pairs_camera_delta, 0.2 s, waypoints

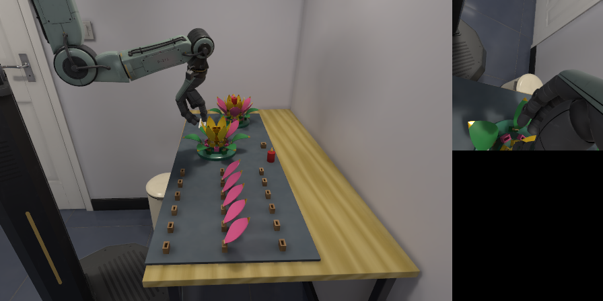R -98 -117 930, 39 80 46, -82 7 56, 21, tips 20 36 149, 31 76 150, 8 76 150, -13 48 79. Base. Camera 509, 0 -88 -47

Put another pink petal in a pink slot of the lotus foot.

position x=+12 y=+10 z=-21 rotation rx=-1.4 ry=+13.2 rz=+6.1 grip=-1 thumb thumb_x=+0 thumb_y=+0 thumb_z=+0 index index_x=+0 index_y=+0 index_z=+0 middle middle_x=+0 middle_y=+1 middle_z=+0 ring ring_x=+0 ring_y=+0 ring_z=+0 | base forward=+0 left=+0 turn_left=+0.0
